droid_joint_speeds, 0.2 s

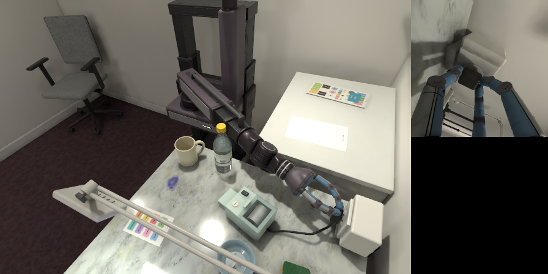R joints -59 60 54 62 -17 -60, 400 709 88, 27 95 -13, 10 11 99, 29, tips 0 -43 153, 4 6 147, -16 8 149. Torso joints 390. Camera 813 602 681, -58 -43 -69, -51 85 -10

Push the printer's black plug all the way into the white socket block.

[-0.02, 0.012, 0.012, -0.05, 0.02, 0.05, 0.90, 0.000, 0.000, 0.000, 0.000, 0.000, 0.000, 0.000, 0.000, 0.000, 0.000]
